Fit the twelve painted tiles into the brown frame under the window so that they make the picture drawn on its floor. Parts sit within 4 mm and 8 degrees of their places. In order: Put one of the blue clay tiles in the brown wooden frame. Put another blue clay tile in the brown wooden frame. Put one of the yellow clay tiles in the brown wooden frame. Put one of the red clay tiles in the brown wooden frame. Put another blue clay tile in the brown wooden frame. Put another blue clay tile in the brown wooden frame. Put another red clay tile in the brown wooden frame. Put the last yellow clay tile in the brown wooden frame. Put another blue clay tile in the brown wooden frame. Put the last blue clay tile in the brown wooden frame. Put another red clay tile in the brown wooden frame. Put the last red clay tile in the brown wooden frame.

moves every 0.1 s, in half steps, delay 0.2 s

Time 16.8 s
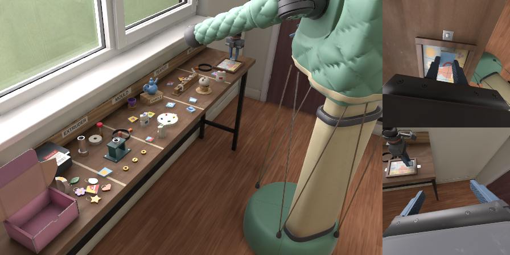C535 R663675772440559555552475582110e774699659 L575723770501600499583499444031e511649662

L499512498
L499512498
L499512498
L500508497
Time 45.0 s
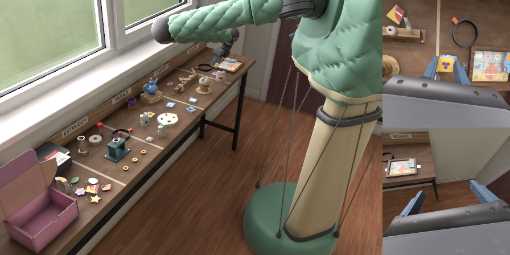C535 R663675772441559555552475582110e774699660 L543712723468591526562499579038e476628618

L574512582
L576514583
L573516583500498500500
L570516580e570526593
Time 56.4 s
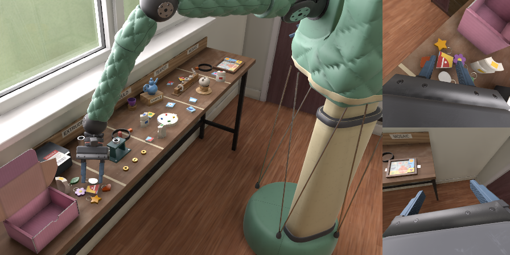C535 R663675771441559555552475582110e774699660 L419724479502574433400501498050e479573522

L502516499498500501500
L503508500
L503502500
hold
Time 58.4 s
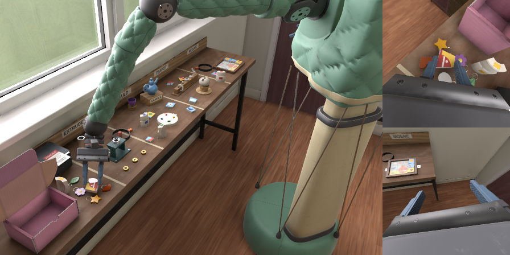C535 R663675771441559555552475582110e774699660 L419725478502574433400500497041e479574523

L532460549508516484500e521458472
L540462563511520482500
L545462576513524478500
L549464588514528475500
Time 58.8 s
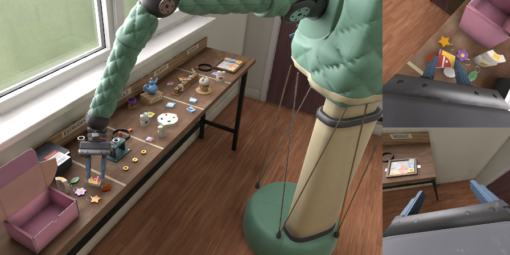C535 R663675771441559555552475582110e774699660 L424720486502577436401508506041e483564517

L555464596514532472500
L561466604515534471500e522466479
L567466615518536471500e522470479
L568466617519538473500e518474484
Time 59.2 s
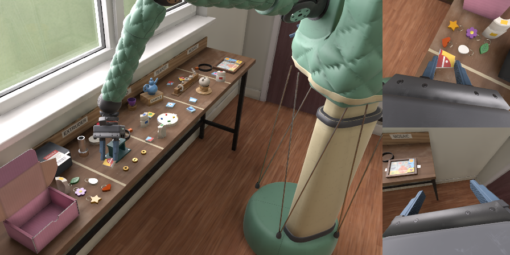C535 R663675772441559555552475582110e774699660 L433713503503581442406523526041e486557514

L571468624521540474500e515480486
L574470627521540474500e510488490
L575472632522542476500e507496492
L576474633522542476500
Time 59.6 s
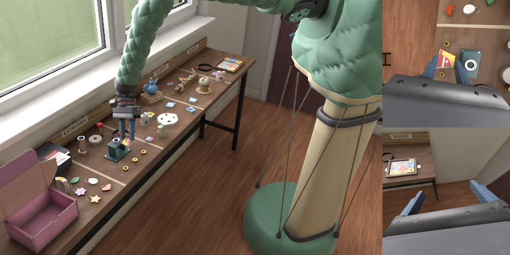C535 R663675771441559555552475582110e774699660 L447706528505587452423535554041e491550509

L576476631522542479500
L577480632523542480500
L577482632524542482500e490522503
L575482629525542484500
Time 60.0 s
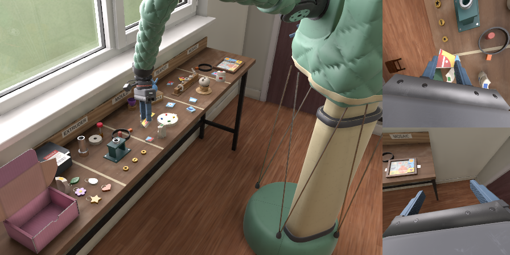C535 R663675772441559555552475582110e774699660 L463701555507593463450535579041e492549509

L575484632526544485500
L577488632525542486500
L579488634526544488500
L576490633526544488500e467556533
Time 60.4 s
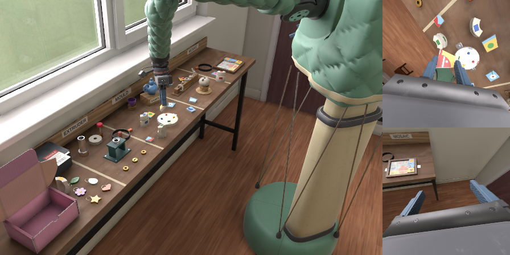C535 R663675771441559555552475582110e774699660 L481698587510597479487522597041e488555512

L576490633526544491500e465564539
L576492631527542492500e463568548
L576494631526544495500
L577498632526544495500
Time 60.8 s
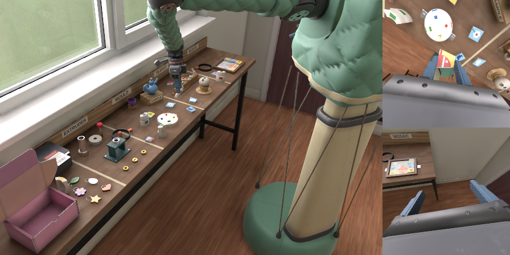C535 R663675772441559555552475582110e774699660 L495696612512599491516507598041e483564517

L576500633528542497500
L577500635529544498500
L575502632527544499500
L576506631527544499500
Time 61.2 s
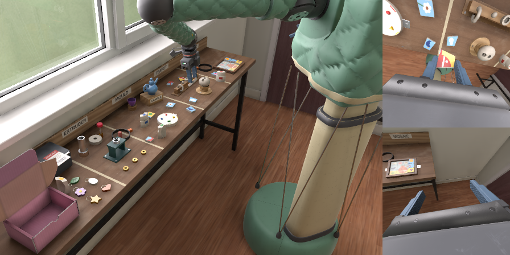C535 R663675772441559555552475582110e774699660 L513696644516598508550485585041e473584536

L576510631528542501500
L576514631530542503500
L577518632531542504500e490586616
L576522633531542504500e496584618
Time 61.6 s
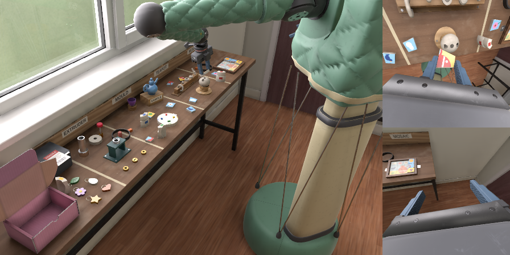C535 R663675772441559555552475582110e774699660 L527698668520596519571472564041e469598551

L573526630530542507500e504580618
L574530627532542509500e512578619
L572530629530540510500
L574534627531540511500
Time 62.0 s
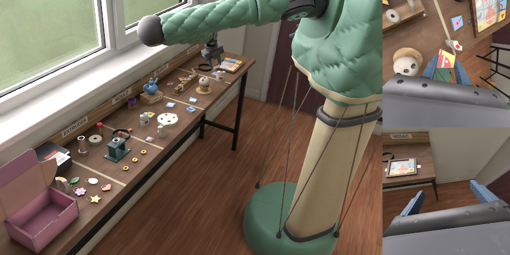C535 R663675772441559555552475582110e774699660 L545704700526590534589464527041e469619581

L570534623530540513500
L569536621531540514500e538562617
L565534616530538517500e540552613
L560532605532534519500e542544601
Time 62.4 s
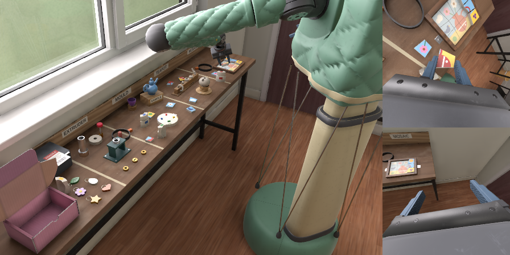C535 R663675772441559555552475582110e774699660 L559710723531585543595468496041e474631599

L553530593530532520500
L545526579526528518500
L533520560521522514500
L521514542517516512500
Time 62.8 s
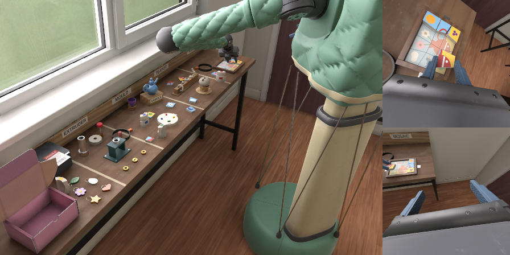C535 R663675772441559555552475582110e774699660 L573719749533578553592487462041e484642623

L511508524510510507500
L504504509505504504500
L501500502
hold
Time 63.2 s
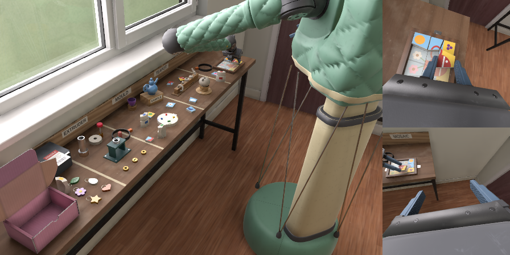C535 R663675772441559555552475582110e774699659 L578721757534574557588497452041e487644628

hold
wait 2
L498498497
hold
hold
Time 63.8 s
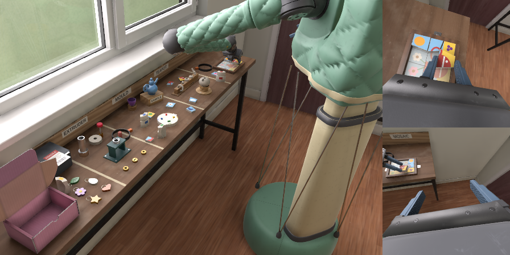C535 R663675772441559555552475582110e774699659 L578722758534574558587498451041e488645629

hold
L502500496
L503504498
L503510498
L500512497
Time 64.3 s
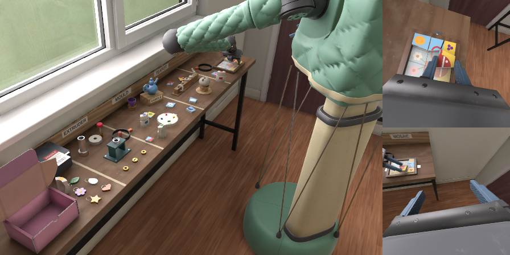C535 R663675772441559555552475582110e774699660 L578723757534574558587498451041e488645628

L500514497e506500511
L502512499
L502508499
L502504496
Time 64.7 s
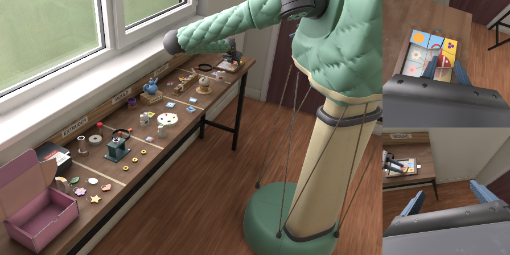C535 R663675772441559555552475582110e774699659 L578726758534574558587498451041e488646629

L500500497
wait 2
L500500497501502502510
L500500497501502502507
hold
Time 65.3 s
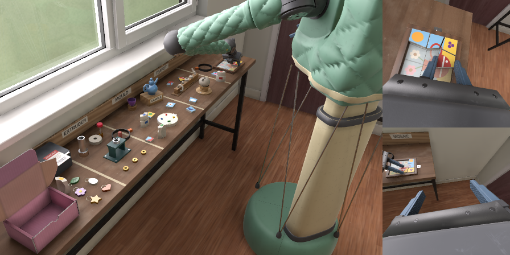C535 R663675772441559555552475582110e774699659 L578726757534574558587498452041e489646629

hold
L500496497
L500486497
L496472488497496500503
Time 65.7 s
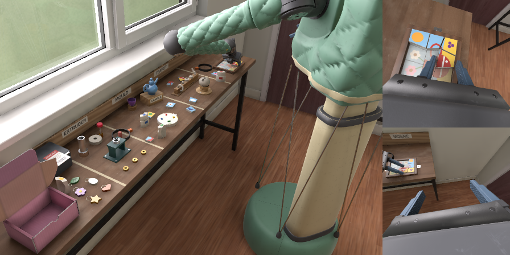C535 R663675772441559555552475582110e774699659 L578726757534574558587499451048e488646629

L491462472492492496500
L484456449488488494500
L478452434484484492500e470470460
L474452419481480492500e468466451
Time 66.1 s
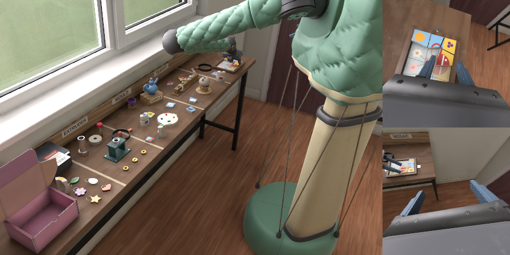C535 R663675772441559555552475582110e774699659 L577722755533575557588496453051e487644626

L467450410478476491500e467464443
L465454404476474491500e469464436
L462456403476472491500e471462435
L457458397474470492500e471458429
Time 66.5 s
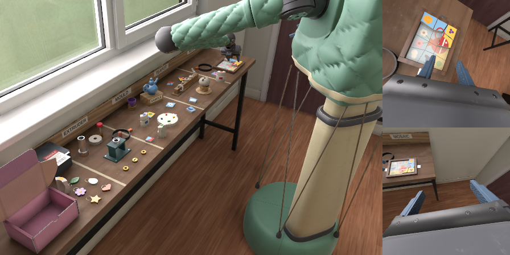C535 R663675771440559555552475582110e774699659 L570711736529581550594484471051e478636610

L456466395475468494500e474458429
L454470397476468495500
L450472395478468497500
L449480396478468497500
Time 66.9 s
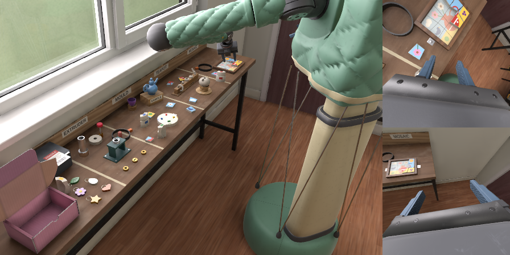C535 R663675771441559555552475582110e774699660 L562704718524587542597477492051e473628598

L447486397479466498500
L446494398480464497500
L444498399482464499500e494446422
L441506399482466499500
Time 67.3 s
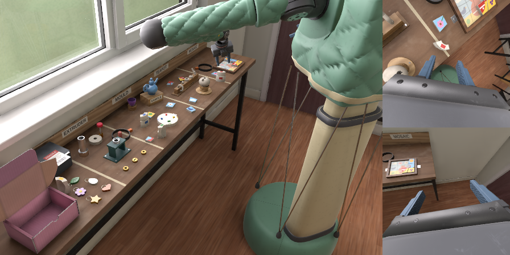C535 R663675771441559555552475582110e774699660 L549699693516593532594476524051e468616574

L440514400483464500500
L439524403483464500500
L438530409484464499500
L438540414484464499500
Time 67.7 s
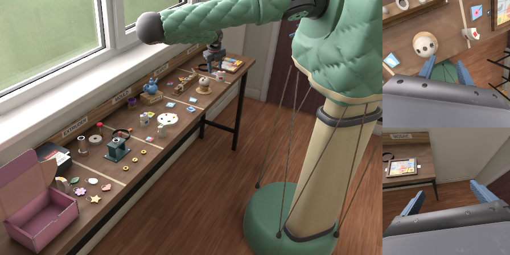C535 R663675771441559555552475582110e774699660 L537701674510597524585479548051e468607561

L440550420484464502500
L441556429484464502500
L443560438484464502500
L454554452484466502500
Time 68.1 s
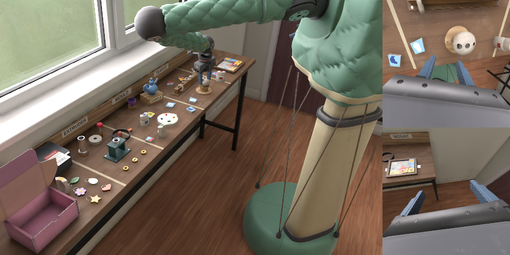C535 R663675771441559555552475582110e774699660 L524710656505599515570486570051e470598548

L463546465484466502500
L478532477487474502500
L489518488492484503500
L496506495495492504500
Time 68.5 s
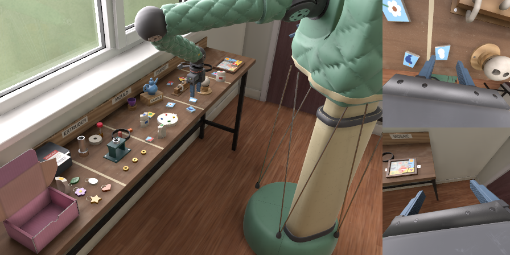C535 R663675772441559555552475582110e774699660 L512723645501600503546497589051e470599547

hold
hold
hold
hold
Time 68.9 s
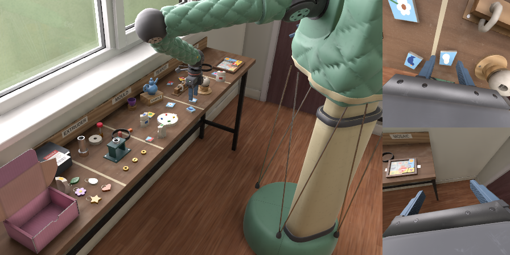C535 R663675771441559555552475582110e774699660 L511725644499600500542500591051e470600548

hold
L504496499
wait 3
L503506500
L503516500500498497500
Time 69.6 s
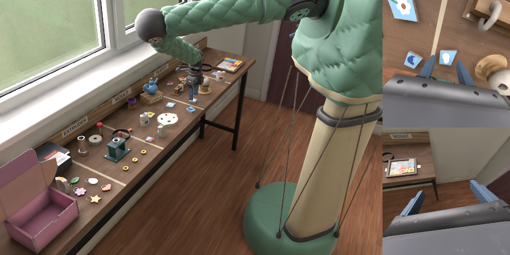C535 R663675771441559555552475582110e774699660 L511725644499600500542500591051e470600548

L503520500
L502516499
L502510499
hold
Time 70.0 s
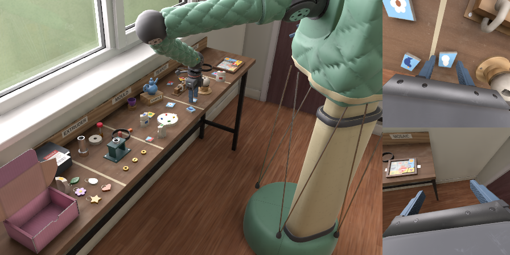C535 R663675772441559555552475582110e774699660 L511729644501600500541500591051e470602549

hold
L502496499501500502482
hold
hold
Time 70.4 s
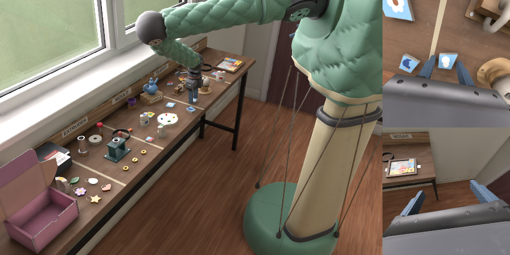C535 R663675771441559555552475582110e774699660 L511730644500600500541500591044e470603549

hold
hold
L503496500500500500494
hold
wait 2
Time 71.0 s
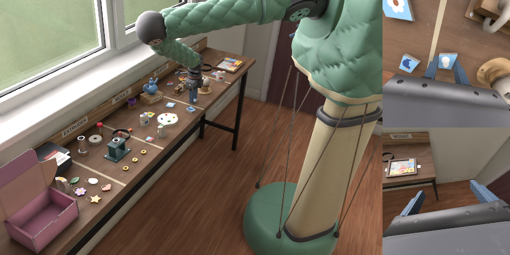C535 R663675771441559555552475582110e774699660 L511730644500600500541499591037e470603549

L503492498
L503482500500502500500
L504464512500516500500
L506448528500532500500
L508432544501538502500
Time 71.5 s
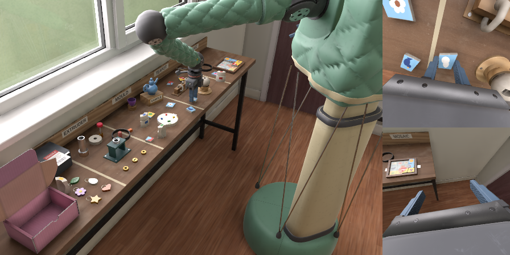C535 R663675771441559555552475582110e774699660 L511728645501600500543499590037e470602549

L513424558503540500500
L520424570502540499500e491506537
L526430581502540499500
L532440591501540502500
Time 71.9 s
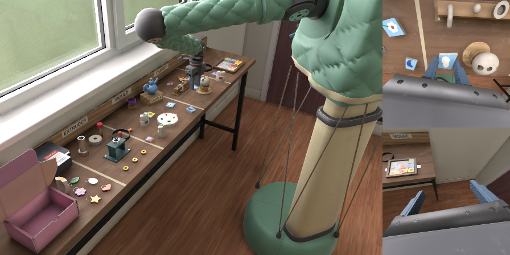C535 R663675771441559555552475582110e774699660 L514712657501600501569498573037e469601552

L538456594501538502500
L542466601503540500500
L546478603502540499500
L544490602501538502500e502550609
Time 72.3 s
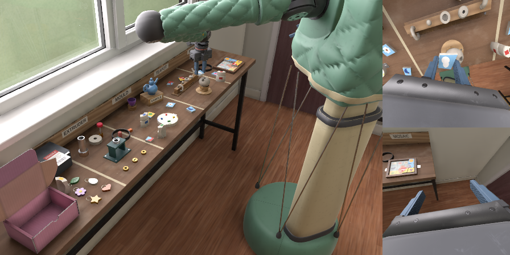C535 R663675772441559555552475582110e774699660 L521702678501600502587498549037e467609569

L546496603501538502500e507546615
L544504602503538500500e513542613
L546512603503540500500
L543520600501540502500
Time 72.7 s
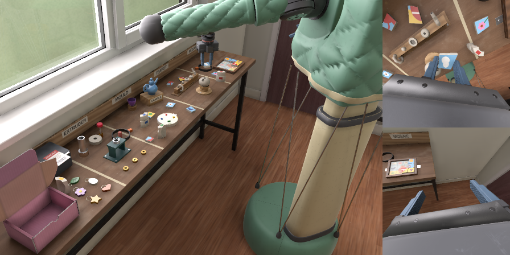C535 R663675772441559555552475582110e774699660 L529701697502600502597498526037e468617585

L545526599501540502500
L543530600501538502500
L542534596501538502500
L541538594501540502500
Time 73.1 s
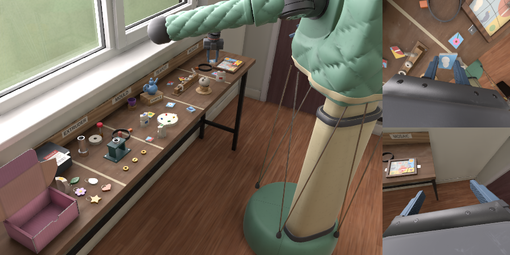C535 R663675772441559555552475582110e774699660 L540708722502600502600498493037e475627614

L540542593501540502500
L537542585500538500500
L533538573498538501500
L527530555500534503500e537510569
